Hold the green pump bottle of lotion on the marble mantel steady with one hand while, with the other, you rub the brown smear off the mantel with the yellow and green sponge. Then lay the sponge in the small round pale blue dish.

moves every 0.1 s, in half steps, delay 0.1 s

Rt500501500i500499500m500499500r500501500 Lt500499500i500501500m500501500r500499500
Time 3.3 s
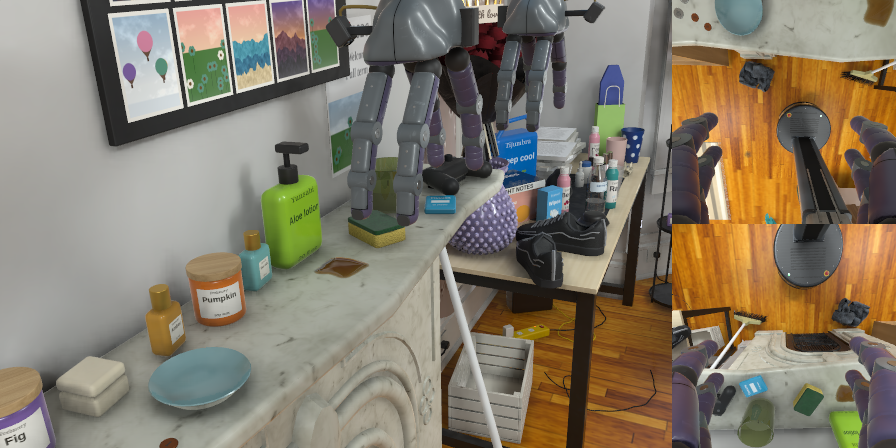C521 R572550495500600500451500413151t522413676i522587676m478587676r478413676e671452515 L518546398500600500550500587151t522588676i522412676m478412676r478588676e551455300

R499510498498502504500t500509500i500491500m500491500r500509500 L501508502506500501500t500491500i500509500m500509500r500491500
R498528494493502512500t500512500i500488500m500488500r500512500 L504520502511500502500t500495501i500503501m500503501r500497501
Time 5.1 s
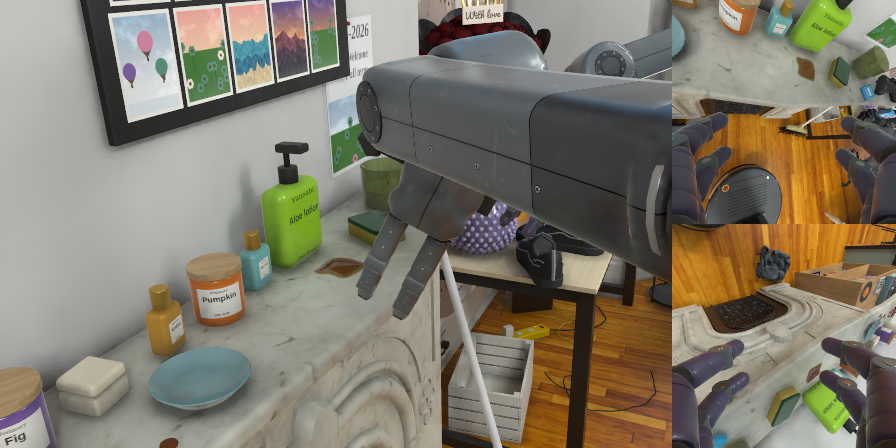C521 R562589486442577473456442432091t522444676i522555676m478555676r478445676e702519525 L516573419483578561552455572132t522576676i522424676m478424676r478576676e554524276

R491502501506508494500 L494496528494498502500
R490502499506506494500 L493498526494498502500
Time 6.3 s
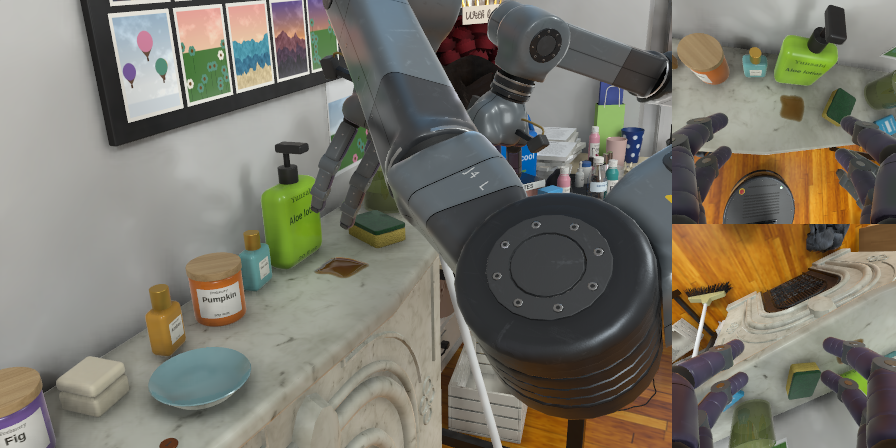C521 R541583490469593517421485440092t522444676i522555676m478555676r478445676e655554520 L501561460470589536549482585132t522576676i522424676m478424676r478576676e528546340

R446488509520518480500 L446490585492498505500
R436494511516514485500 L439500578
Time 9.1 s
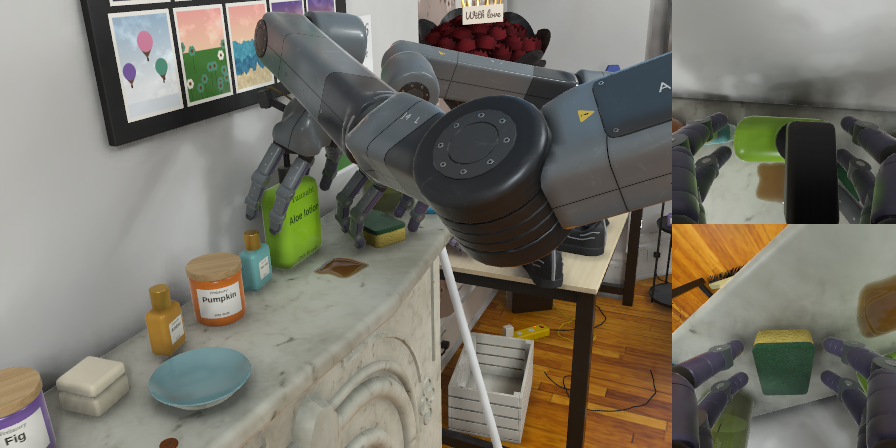C521 R511599507481593531415500448091t522445676i522555676m478555676r478445676e626553510 L475577490468589532548486586130t522574676i522425676m478425676r478575676e529539369

Rt500512500 Li500512500m500512500r500488500
Rt500512500i500488500m500488500r500512500 Lt500499500i500512500m500512500r500488500
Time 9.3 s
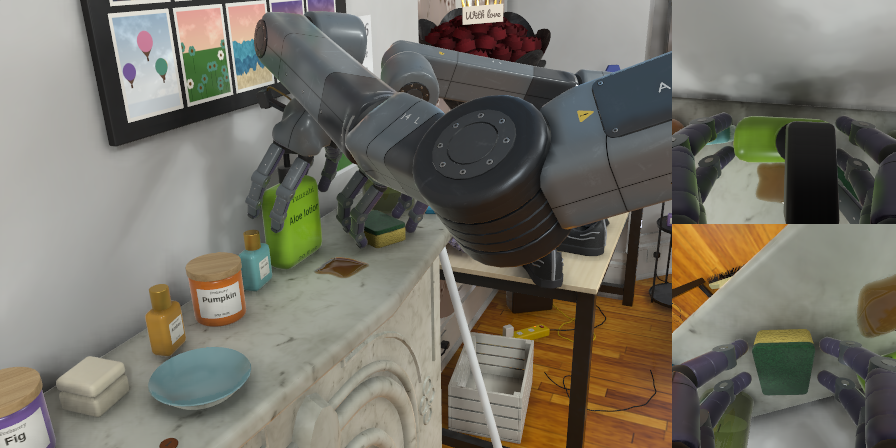C521 R511599507481593531415500448073t522454676i522546676m478546676r478454676e626553510 L475577490468589532548486586114t522567675i522434676m478432676r478566676e529539369

Rt500512500i500488500m500488500r500512500 Lt500507500i500504500m500500501r500488500
Rt500511500i500488500m500488500r500512500 Lt500502501i500504501m500506501r500496501
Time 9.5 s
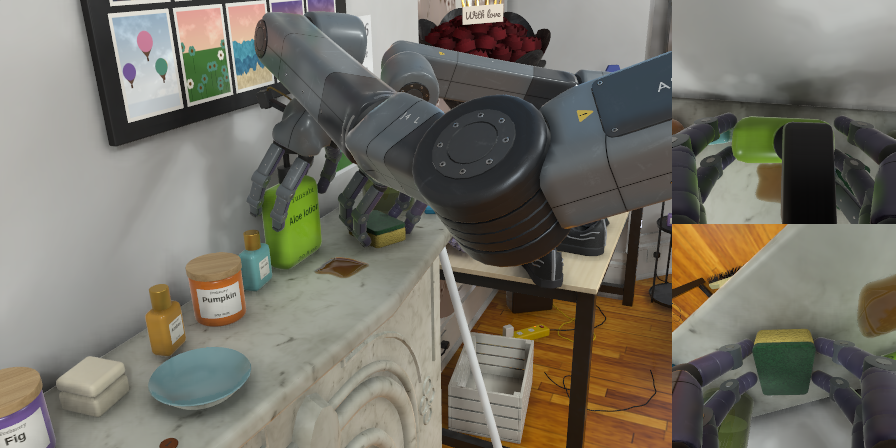C521 R511599507481593531415500448061t522461676i522541676m478540676r478460676e626553510 L475577490468589532548486586115t522570676i522436676m478433676r478565676e529539369

Rt500503499i500495499m500495499r500505499 Lt500496501i500510501m500511501r500490501
Rt500507498i500489498m500490498r500510498 Lt500491501i500514501m500516501r500486501
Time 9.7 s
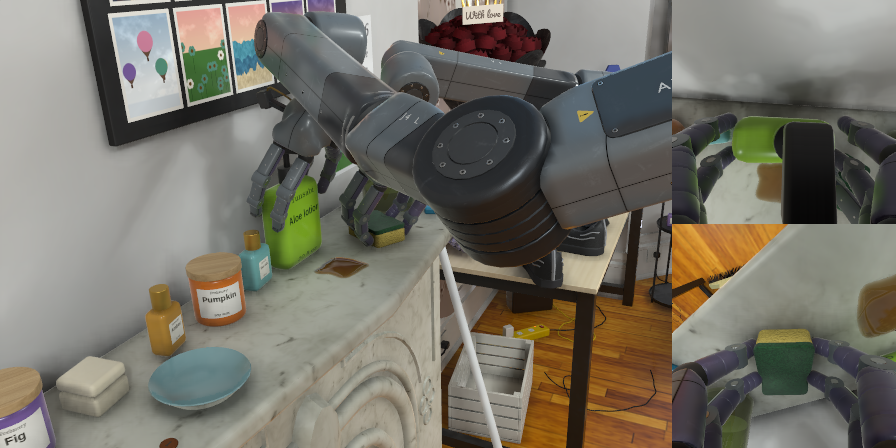C521 R511599507481593531415500448054t522464676i522537676m478536676r478464676e626553510 L475577490468589532548486586114t522570676i522436676m478433676r478565676e529539369

Rt500511497i500484496m500486496r500514496 Lt500493501
Ri500485497 Lr500485501
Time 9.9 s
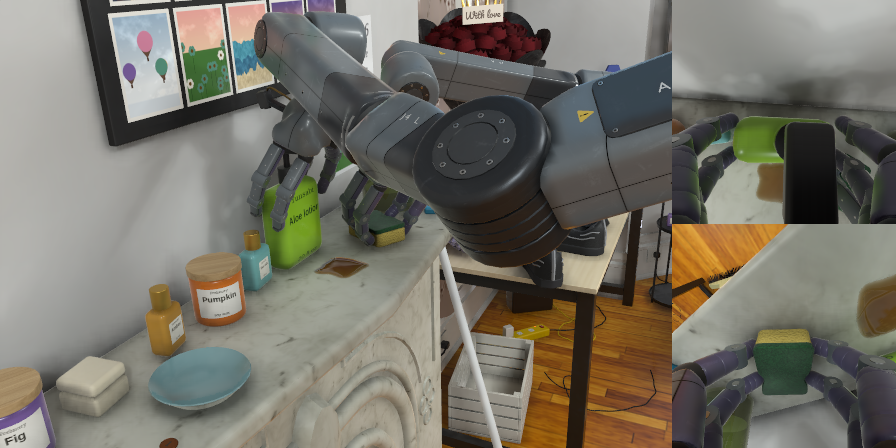C521 R511599507481593531415500448048t522466675i522533675m478532675r478468675e626553510 L475577489468589532548486586112t522569676i522437676m478434676r478565676e529539369

R502496499500498500500m500489498r500511498
R507478496500490500500t500508499i500490498m500491499r500509499
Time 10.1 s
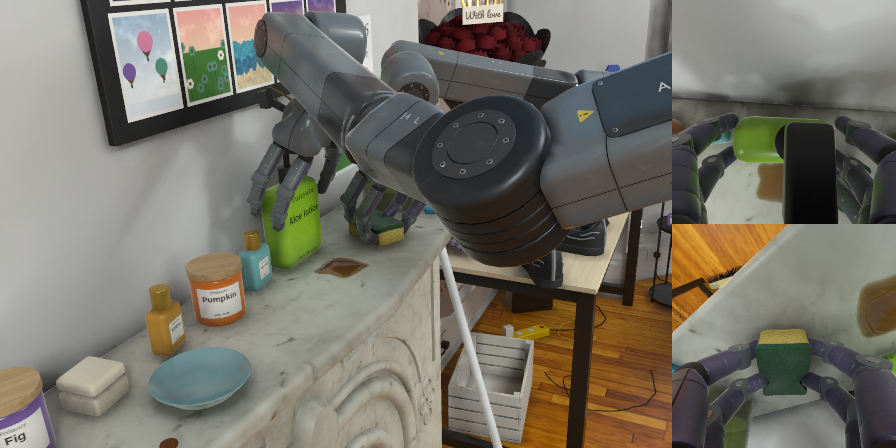C521 R511598506481593531415500447042t522469675i522530675m478529674r478471674e626553510 L475577490468589532548486586112t522569676i522437676m478434676r478565676e529539369

R511460491500482500500i500490498m500491499
R508462483500474500500i500491498m500493499
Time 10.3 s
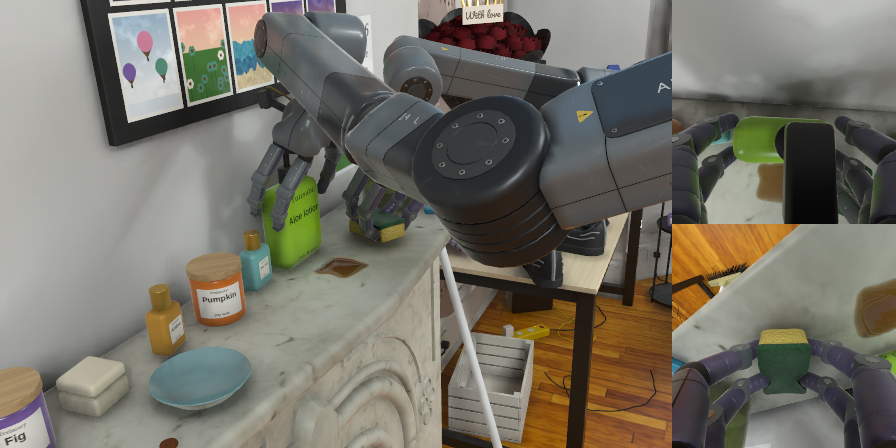C521 R512594505479593529419500442039t522471675i522529675m478528675r478472675e628552512 L475577490468589532548486586112t522569676i522437676m478434676r478565676e529539369

R502474477500468500500t500505499i500494499m500495499r500505499
R496486479499466498500t500503500i500496500m500497500r500503500
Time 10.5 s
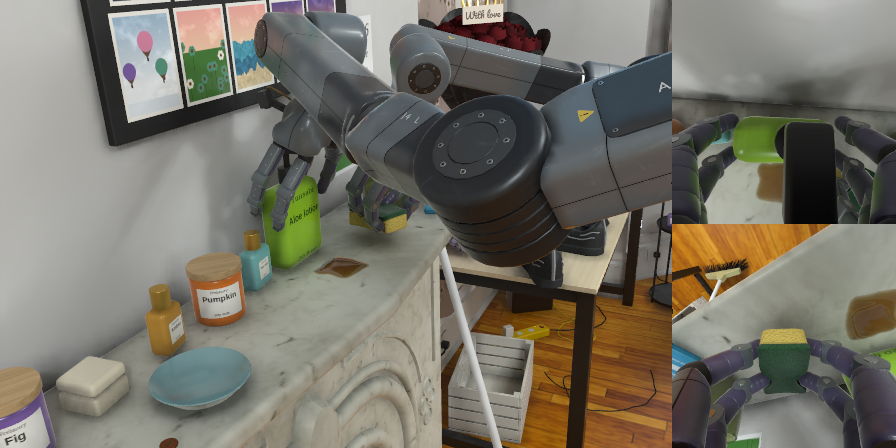C521 R512592504476593528424500435038t522471675i522529675m478527675r478473675e628552513 L475577490468589532548486586112t522569676i522437676m478434676r478565676e529539369

R495494484499466498500i500497500m500499500r500502500
R494500483500466500500t500502500i500497500m500499500r500501500
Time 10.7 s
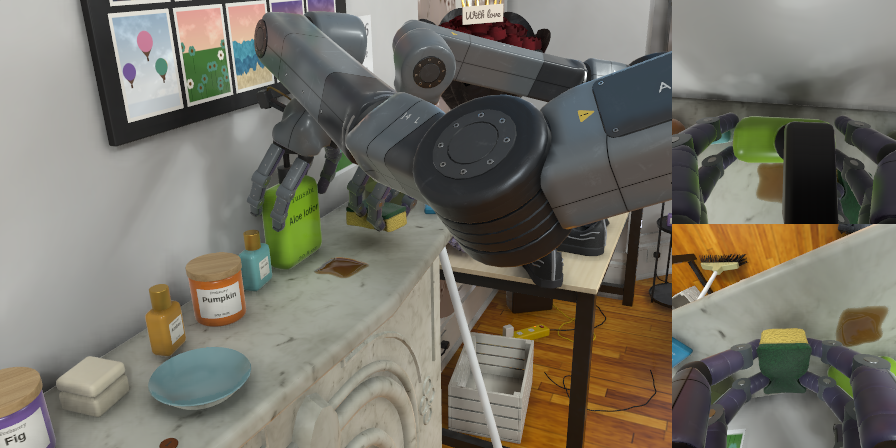C521 R511590501473593523436500423041t522470676i522530676m478529676r478471676e630551514 L475577490468589532548486586112t522569676i522437676m478434676r478565676e529539369

R492502481500466500500
R491502479500464500500i500497499m500498499r500502499
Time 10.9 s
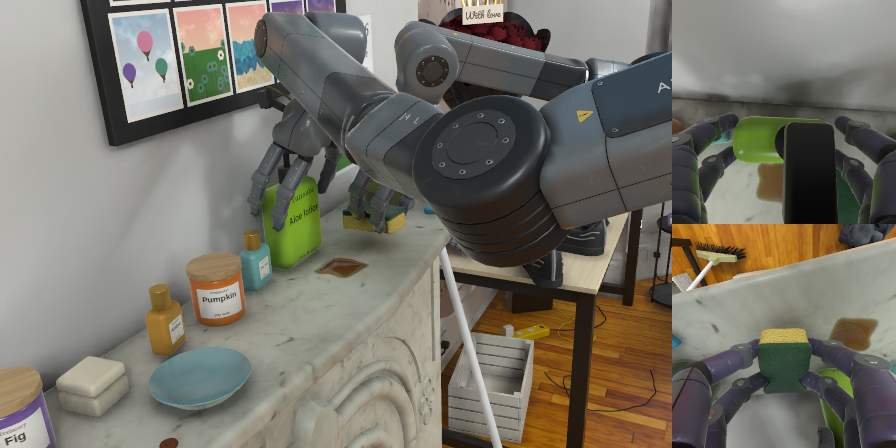C521 R511590499471593521444501417043t522469676i522531676m478530676r478470676e630551514 L475577490468589532548486586112t522569676i522437676m478434676r478565676e529539369

R490502478498464501500t500503499r500502499
R489504476498466501500i500497499
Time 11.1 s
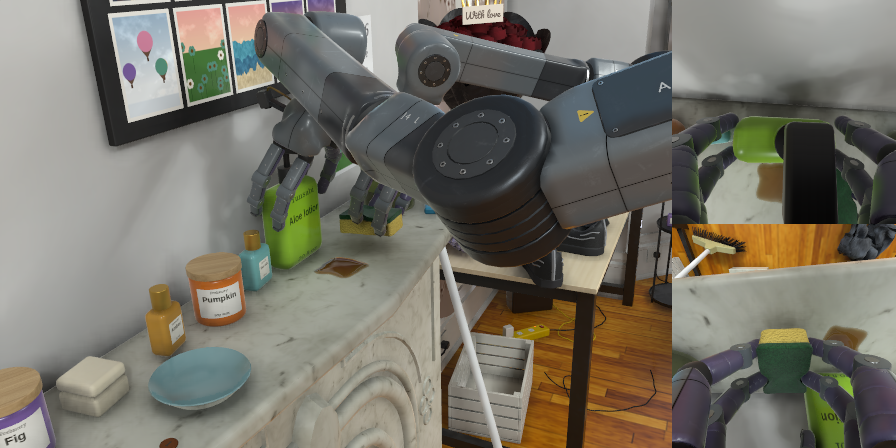C521 R509591496467593515459500409045t522469676i522533676m478531676r478469676e631551515 L475577490468589532548486586112t522569676i522437676m478434676r478565676e529539369

R489504479500466500500t500503499m500497500r500502500
R489504479500464500500
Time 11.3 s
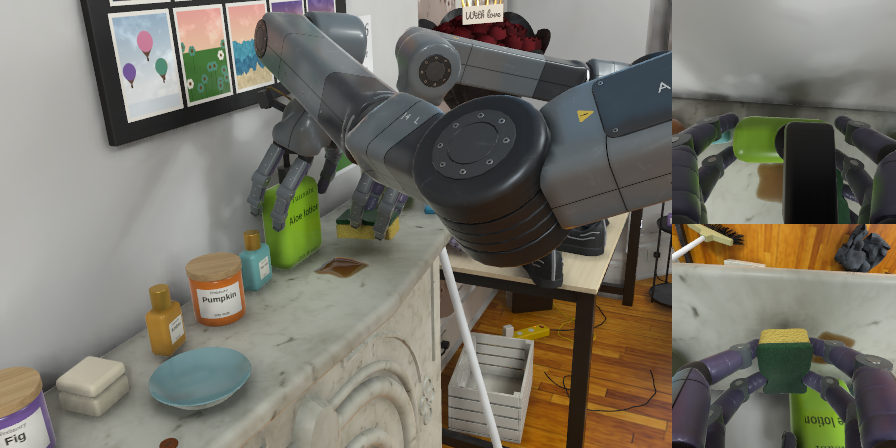C521 R508591493466593511471500404046t522469676i522533676m478532676r478468676e631551515 L475577490468589532548486586112t522569676i522437676m478434676r478565676e529539369

R490502478498464501500m500497500
R491502479500468500500
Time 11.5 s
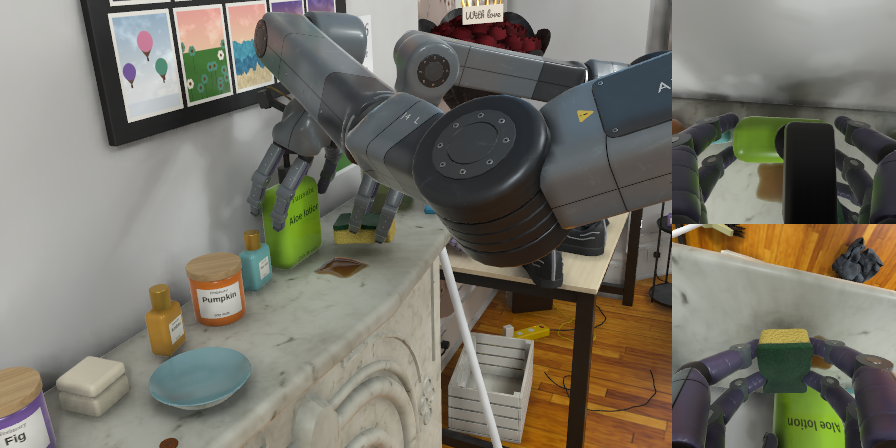C521 R507592491465593506485500401046t522468676i522534676m478533677r478468676e631551515 L475577490468589532548486586112t522569676i522437676m478434676r478565676e529539369

R491502482500470500500
R492502484498476501500
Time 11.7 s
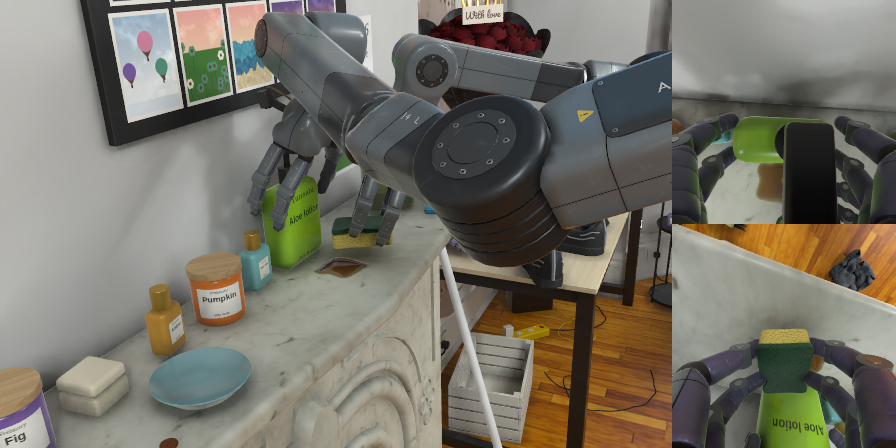C521 R506592488464593502496500400046t522468676i522534676m478533677r478467676e630550514 L475577490468589532548486586112t522569676i522437676m478434676r478565676e529539369

R495502489498484501500
R498500497500492500500m500497499
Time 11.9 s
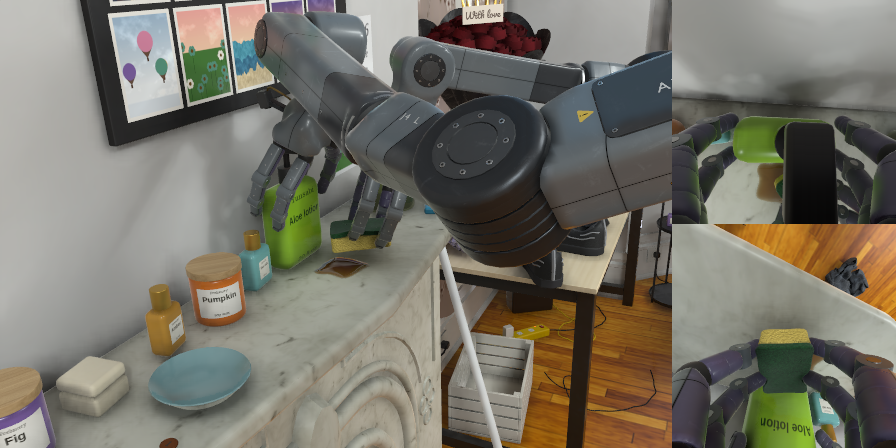C521 R505592487464593499503500400046t522468676i522534676m478533677r478467676e630551514 L475577490468589532548486586112t522569676i522437676m478434676r478565676e529539369

R500500500
hold
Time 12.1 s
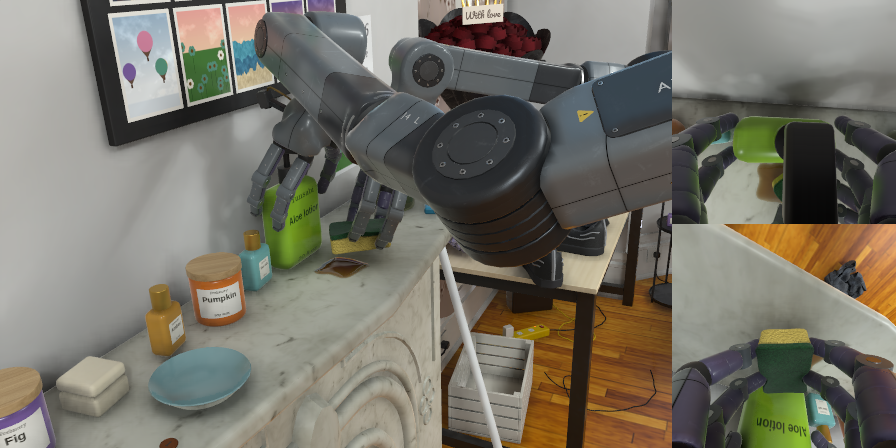C521 R505592487464593499504500400046t522468676i522534676m478533676r478467676e630550514 L475577490468589532548486586112t522569676i522437676m478434676r478565676e529539369

hold
R493514500
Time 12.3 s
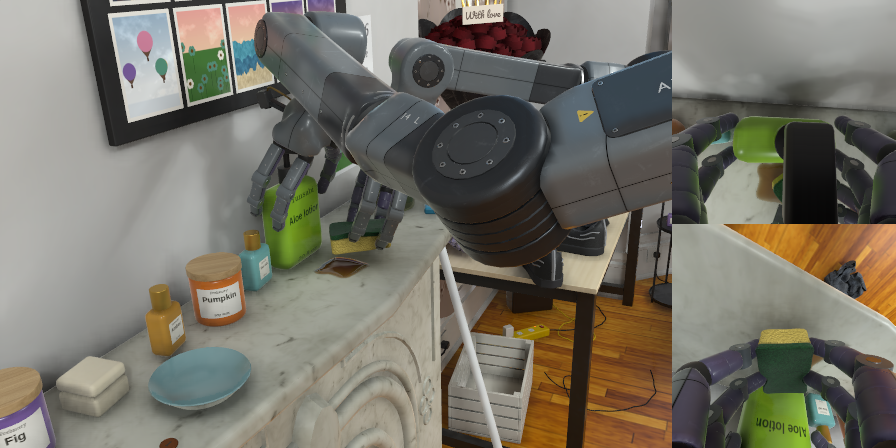C521 R505592487464593499504500400046t522468676i522534676m478533676r478467676e630550514 L475577490468589532548486586112t522569676i522437676m478434676r478565676e529539369

R486528500
R484532498
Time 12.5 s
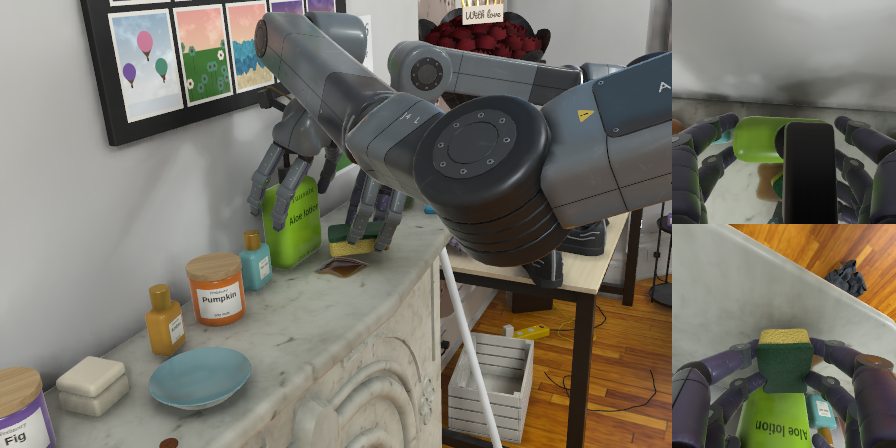C521 R503595487464593498504500400046t522468676i522534676m478533676r478467676e629551513 L475577490468589532548486586112t522569676i522437676m478434676r478565676e529539369

R483528496
R486516485t500503499
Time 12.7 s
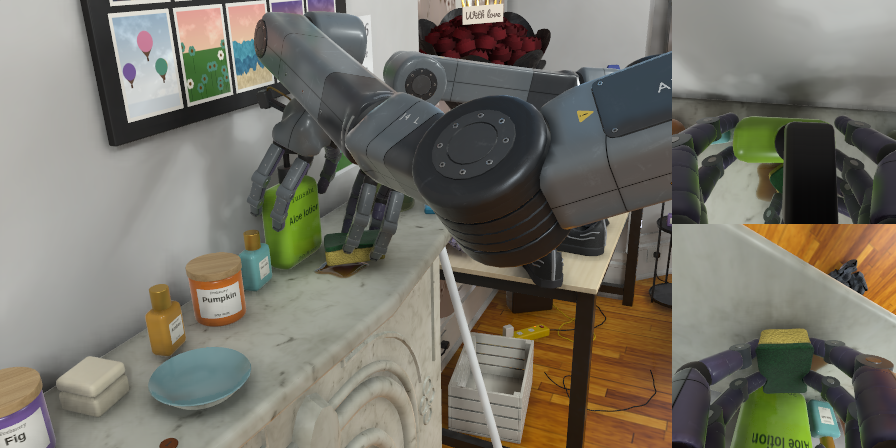C521 R501599487464593499504500400046t522468676i522534676m478533676r478467676e627552512 L475577490468589532548486586112t522569676i522437676m478434676r478565676e529539369

R484504472
R478502459
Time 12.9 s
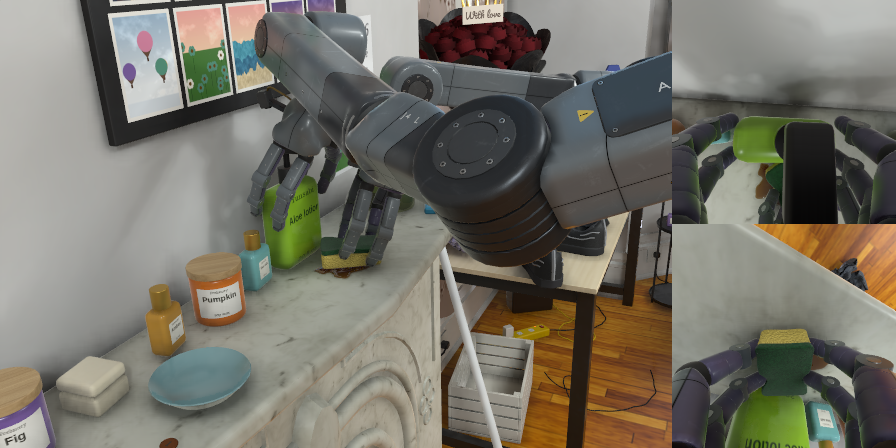C521 R500599485464593499504500400046t522468676i522533676m478533676r478467676e627552511 L475577490468589532548486586112t522569676i522437676m478434676r478565676e529539369

R471502452m500496499
R474502457t500504499i500495499m500495499r500505499
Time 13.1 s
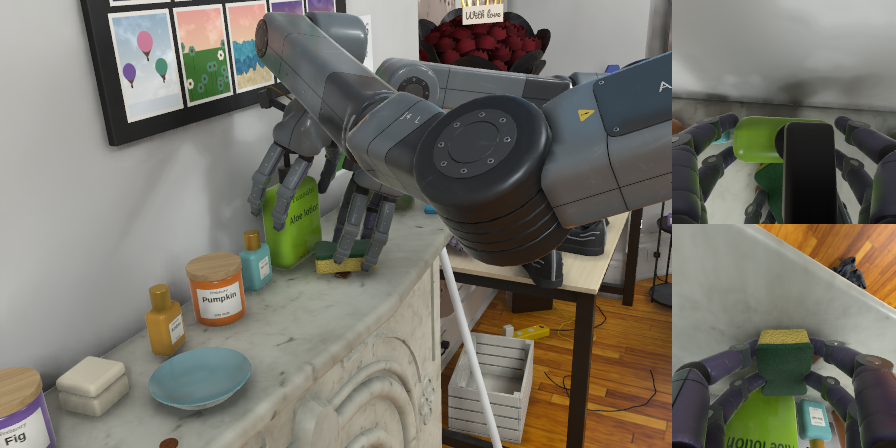C521 R497599479464593499504500400046t522468676i522533676m478533676r478467676e622552508 L475577490468589532548486586112t522569676i522437676m478434676r478565676e529539369

R483502466t500505499i500494499
R498502494m500495499
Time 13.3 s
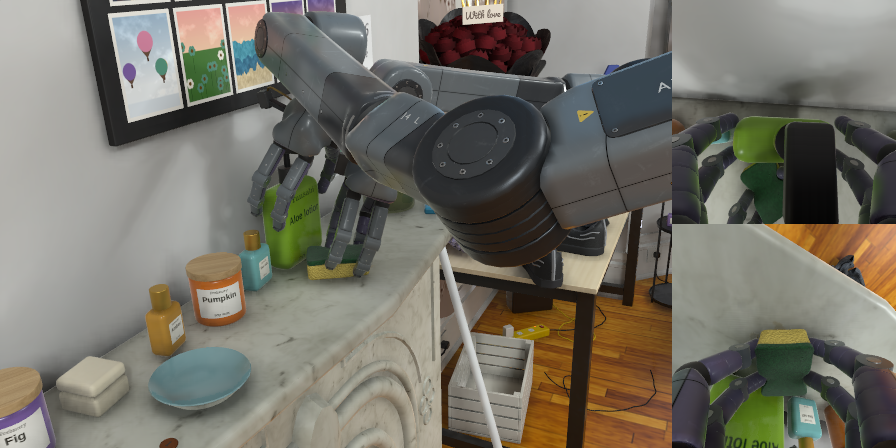C521 R495599475464593499504500400046t522468676i522533676m478532676r478468676e619552506 L475577490468589532548486586112t522569676i522437676m478434676r478565676e529539369

R512500523
R524502541i500495499
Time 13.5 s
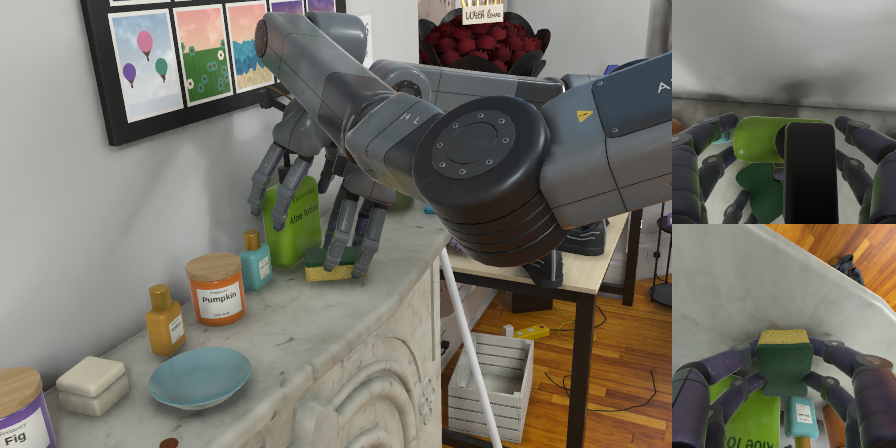C521 R496599477464593499504500400045t522469676i522533676m478532676r478468676e620552507 L475577490468589532548486586112t522569676i522437676m478434676r478565676e529539369

R528502551t500503499m500496499r500504499
R527500545t500503500i500496500
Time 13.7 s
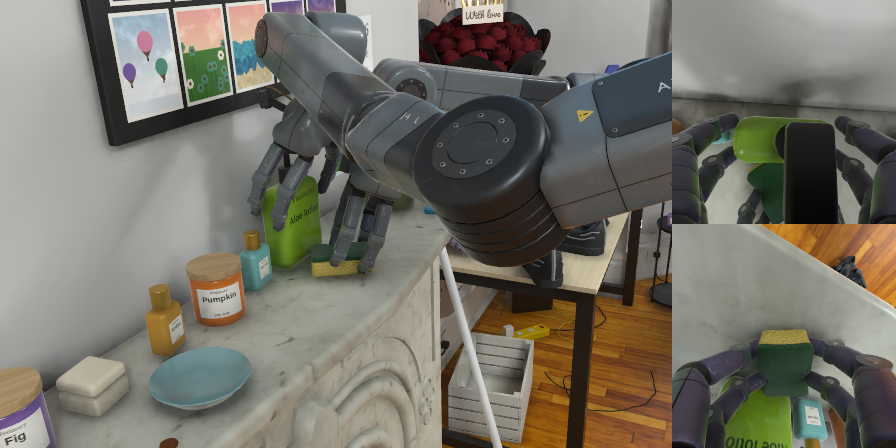C521 R499599482464593499504500400045t522469676i522533676m478532676r478468676e624552510 L475577490468589532548486586112t522569676i522437676m478434676r478565676e529539369

R519502533r500503500
R503502505
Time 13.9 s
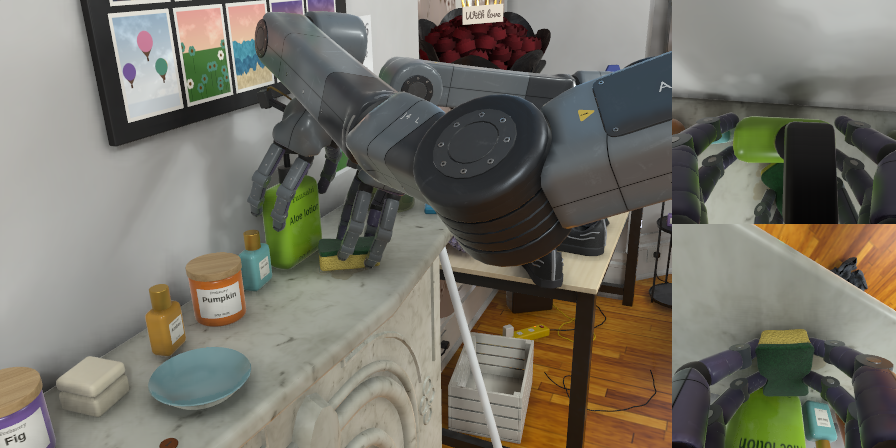C521 R501599486464593498504500400047t522468677i522534677m478533676r478468676e627552512 L475577490468589532548486586112t522569676i522437676m478434676r478565676e529539369

R490502480i500495499m500497500
R481502460
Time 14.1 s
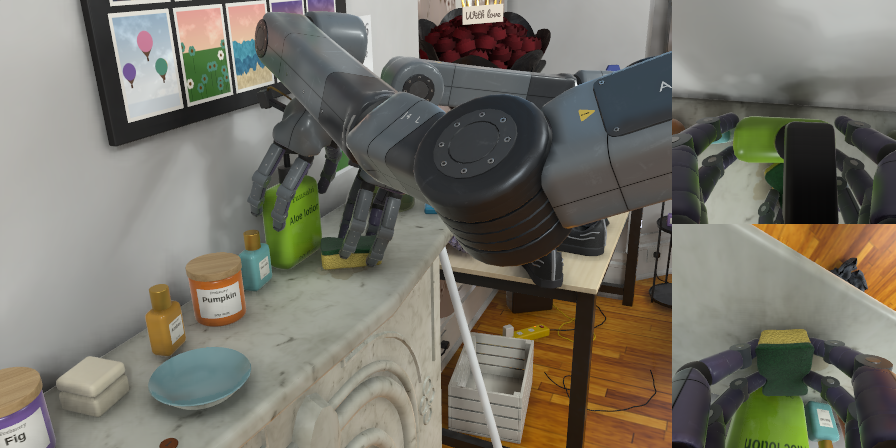C521 R500599484464593498504500400046t522468677i522533677m478532676r478467677e626552511 L475577490468589532548486586112t522569676i522437676m478434676r478565676e529539369

R476502449
R477502453
